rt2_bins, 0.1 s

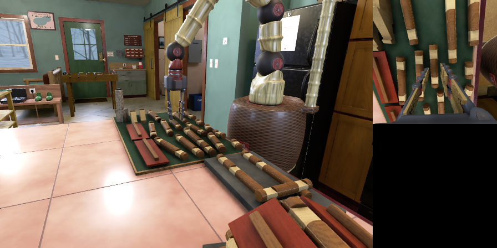R 435 -225 65, 0 0 -100, -92 39 0, 33. Camera 1075 524 331, -66 -69 -30, -73 68 1

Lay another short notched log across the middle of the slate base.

0 129 127 122 128 128 128 191
